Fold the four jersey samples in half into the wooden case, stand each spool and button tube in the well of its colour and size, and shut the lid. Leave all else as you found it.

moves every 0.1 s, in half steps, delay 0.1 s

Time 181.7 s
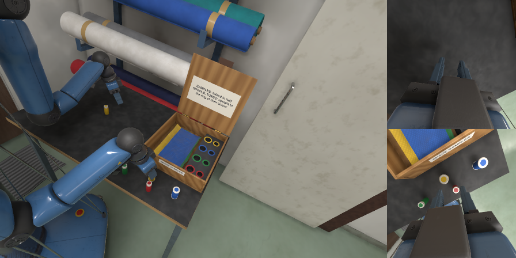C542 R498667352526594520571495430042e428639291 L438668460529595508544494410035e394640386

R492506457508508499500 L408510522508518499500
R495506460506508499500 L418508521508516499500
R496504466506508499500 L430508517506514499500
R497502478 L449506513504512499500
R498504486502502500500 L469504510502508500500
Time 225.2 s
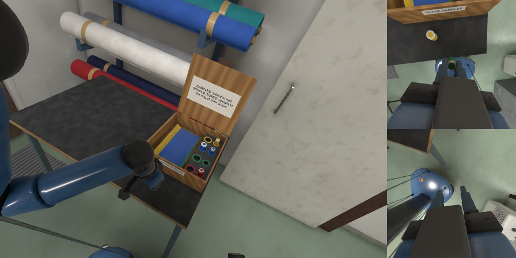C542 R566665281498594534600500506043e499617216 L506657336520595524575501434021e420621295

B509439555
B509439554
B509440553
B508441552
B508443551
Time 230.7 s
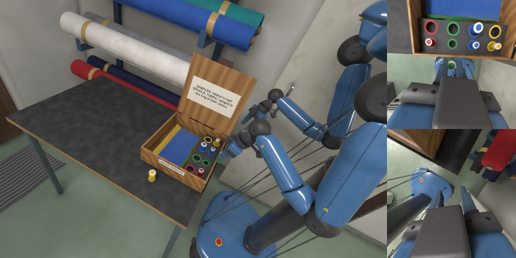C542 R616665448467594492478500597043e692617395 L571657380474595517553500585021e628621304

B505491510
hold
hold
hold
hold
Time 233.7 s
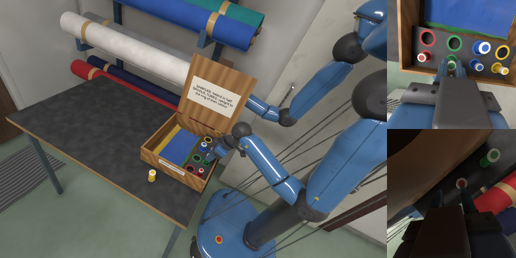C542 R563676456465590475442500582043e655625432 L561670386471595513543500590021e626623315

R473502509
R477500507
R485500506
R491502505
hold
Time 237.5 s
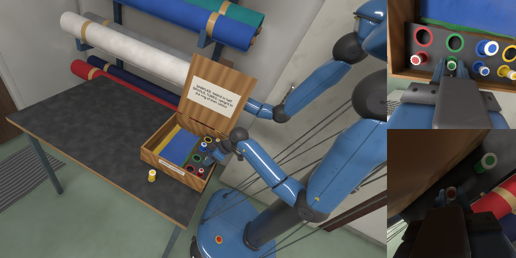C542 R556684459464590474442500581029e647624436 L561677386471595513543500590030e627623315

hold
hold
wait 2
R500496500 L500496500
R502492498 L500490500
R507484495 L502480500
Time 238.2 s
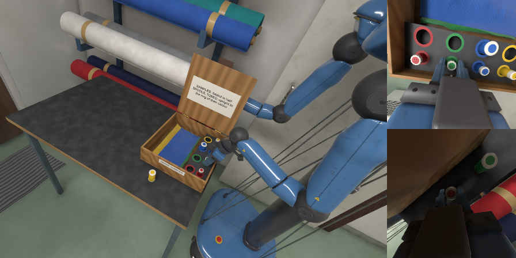C542 R556684459464590474442500581029e647624436 L561677386471595513543500590030e627623315

R519480492 L500472500
R536478485500502500500 L494466497500502500500
R554480477 L487462492500506500503
R569482471500502500500 L474464487500512500500
R579484468500504500500 L462468483502518502504
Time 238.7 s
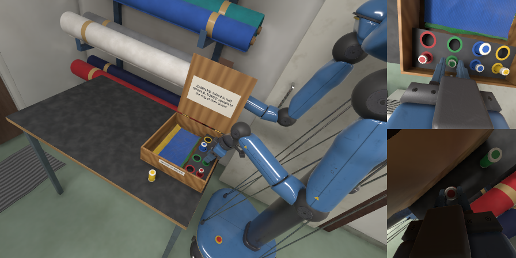C542 R564679455464590475442500582029e655625431 L559669385472595514545500589030e627623316

R580484466500506500500 L449476478502522504500
R580482464500508500500 L440484473501524504503
R578476464500514500500 L432490472500524502500
R578470462500520500500 L428496471502524502500
R576466460500522500500 L426500471502526504500
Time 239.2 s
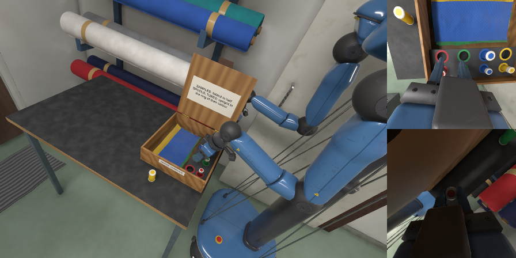C542 R586673445462590478449499586029e678624419 L544663379474594521562500578036e625624324

R573464458498524500500 L424502471502526504504
R562464452498526500500 L424500471502526504500
R544466446500526500500 L426500471502526504500
R519472443500524500500 L430500475502524504500
R499476442498522500500 L436502476502520504500
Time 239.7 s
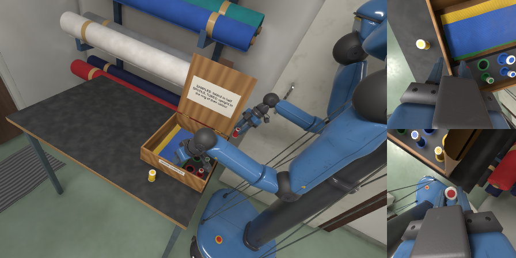C542 R604663432458590488471499596029e704614413 L523664371478593531580499560040e611625332

R482480438498520500500 L441504479500520502503
R467484432500518500500 L445508481500520502500
R453486429500516500500 L449514482502518502500
R439490429498512500500 L460522483502514502500
R427494433 L470528486500512502500
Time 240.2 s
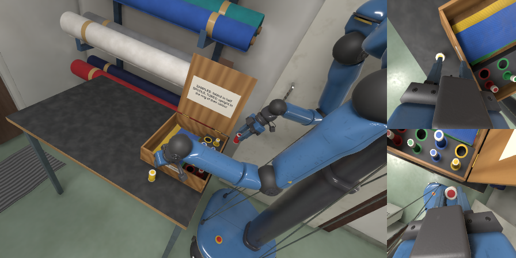C542 R598658415456590496489499599029e700617437 L507666365483592536590500543043e596624334

R421498437500502498500 L481532490500508500500
R418500440500502500500 L485534494500506500500
R416500442 L490532497500506500500
R416500444 L492524499500504500500
R416500444 L494516499500504500500
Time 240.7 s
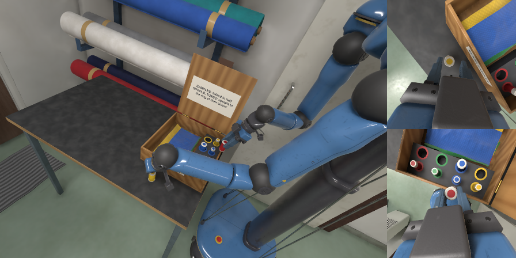C542 R575658398456590498493499600029e672625432 L501675363486591538594500535043e589622333

R418500442498502500500 L496508499
R422502443 L500504498
R429504449500500500500
R438506453
R449510460
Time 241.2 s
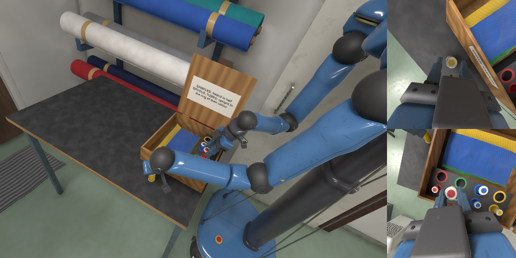C542 R553659382456590498494499600029e648624420 L500677363487591539594500533043e588622333

R460516469
R471520477
R482526486
R491528491
R496528497
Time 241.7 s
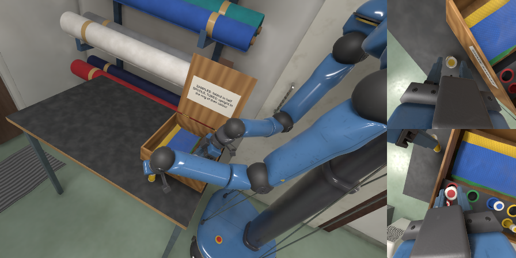C542 R542664374456590498494499600029e638621414 L500677363487591539594500533043e588622333

R498524498
R500516500
R500508500
hold
hold
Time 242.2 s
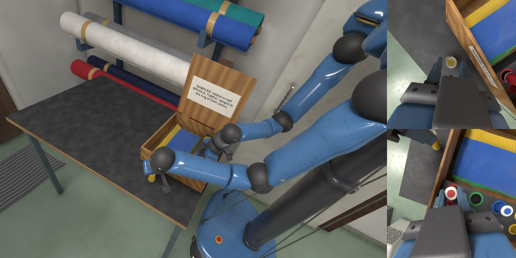C542 R541670374456590498494499600029e637621413 L500677363487591539594500533043e588622333

hold
hold
R502502500 L500502500
L500508500
R502504502 L500516502
R502506502 L500520502
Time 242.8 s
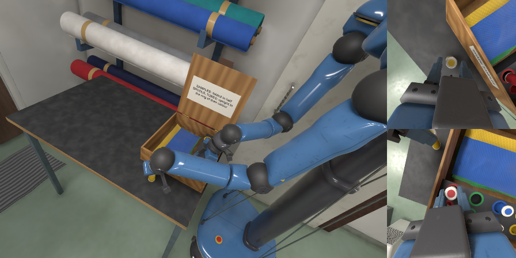C542 R542670374456590498494499600029e637621414 L500679363487591539594499533043e588622333

R500508502 L500520502
R500508502 L500520502
R500508500 L500516502
R502506500 L500510500
L500504500
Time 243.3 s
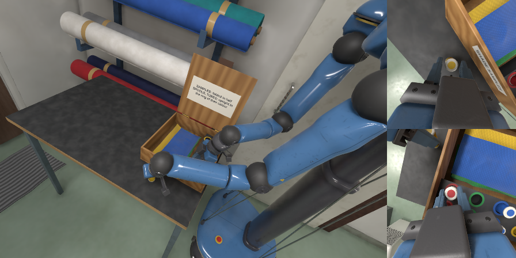C542 R542673374456590498494499600029e638621414 L500684363487591539594499533043e587621334

hold
hold
R500502500
R500506500
R500512500
R500514500
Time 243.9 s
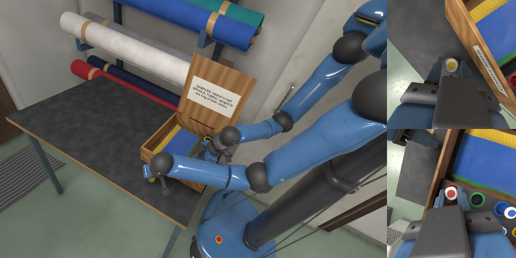C542 R542673374456590498494499600029e638621414 L500684363487591539594500533043e587621334

R500514500 L500500500
R500512500
R500508500
hold
hold
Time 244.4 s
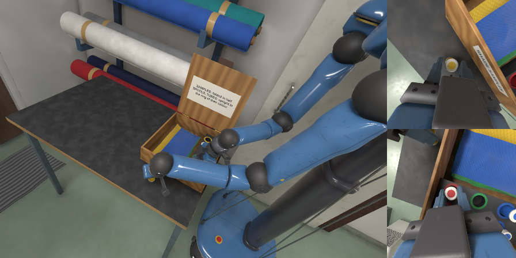C542 R542677374456590498494499600029e638621414 L500684363487591539594500533043e587621334

R500500500500500500510 L500500500500500500496
R500500500500500500509
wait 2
L500498500500500500496
hold
L502500500500500500496
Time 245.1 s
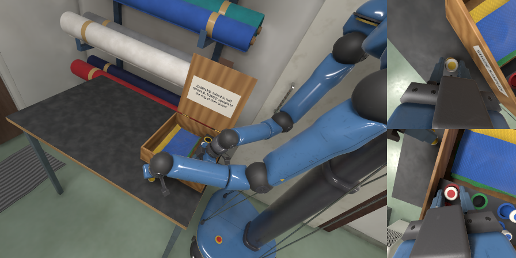C542 R542677374456590498494499600039e638621414 L500684363487591539594500533035e587621334

hold
L500500500500500502496
hold
L500500500500500500496
hold
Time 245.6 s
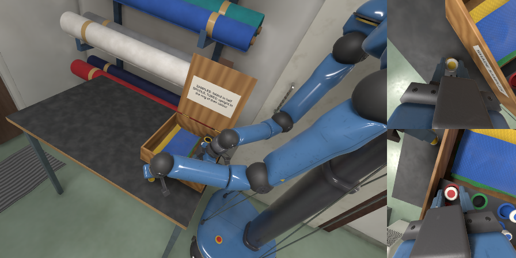C542 R542677374456590498494499600038e638621414 L500684363486591539594500533029e588622333

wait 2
R500496500
R500490500 L500498500
R502480500 L500494500
R504472501 L502488500
R511464507 L502480500
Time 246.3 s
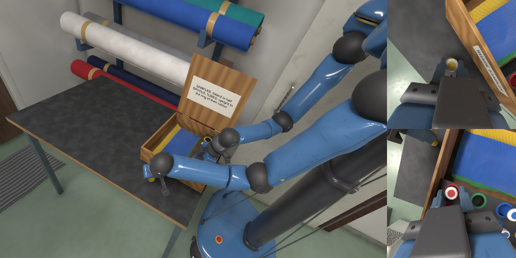C542 R542675374456590498494499600038e638621414 L500684363486591539594500533029e588621334

R520462514 L500470500
R535464522 L502462500
R548468532500500500503 L502456502500498500500
R562474543 L504452503
R573482549 L509448507500498500500
